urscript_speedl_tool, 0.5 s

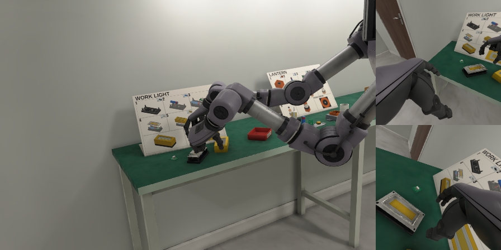R 3 411 1304, -1 100 0, -95 -1 30, 69, tips 15 4 125, 24 89 125, 5 89 125, -11 40 66, -27 38 59. L 26 351 964, 19 86 48, 96 -5 -29, 58, tips 15 3 124, 25 -95 126, 5 -44 74, -11 -40 66, -27 -38 59. Base. Camera 493, -3 27 96, 99 10 0

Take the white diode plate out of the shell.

speedl(in_tool([0.000, 0.000, 0.000, 0.00, 0.00, 0.00]), a=5) # right
rq_move(71) # right
set_thumb([0.000, 0.000, 0.000]) # right
set_index([0.000, 0.000, 0.000]) # right
set_middle([0.000, 0.000, 0.000]) # right
set_ring([0.000, 0.000, 0.000]) # right
set_little([0.000, 0.000, 0.000]) # right
speedl(in_tool([0.000, 0.000, 0.000, 0.00, 0.00, 0.00]), a=5) # left
rq_move(101) # left
set_thumb([0.000, 0.000, 0.000]) # left
set_index([0.000, 0.000, 0.000]) # left
set_middle([0.000, 0.000, 0.000]) # left
set_ring([0.000, 0.000, 0.000]) # left
set_little([0.000, 0.000, 0.000]) # left
set_base([0.000, 0.227, -0.132])
